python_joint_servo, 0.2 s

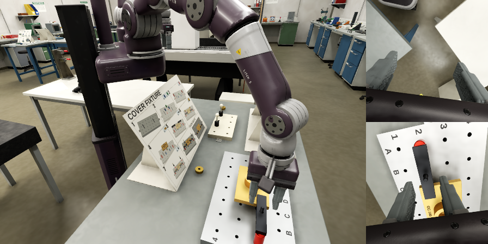R joints 71 63 31 47 0 39 -120, 223 -656 114, -1 0 -100, -77 64 1, 42. L joints 33 9 14 133 -1 24 -32, 277 330 334, -1 0 -100, -1 100 0, 94. Torso joints 928. Base. Camera -58 -899 521, 28 82 -49, 94 -34 -4
right.servo_j([1.233, 1.099, 0.542, 0.825, -0.007, 0.679, -2.101])
right.gripper.move(0.042)
left.servo_j([0.580, 0.162, 0.241, 2.321, -0.013, 0.427, -0.561])
left.gripper.move(0.094)
torso.move(0.928)
base.move(0.000, 0.000, 0.000)

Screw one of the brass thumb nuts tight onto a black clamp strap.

right.servo_j([1.192, 0.875, 0.641, 1.001, -0.008, 0.630, -2.075])
left.servo_j([0.581, 0.162, 0.241, 2.320, -0.011, 0.428, -0.563])
base.move(0.000, 0.000, 0.001)
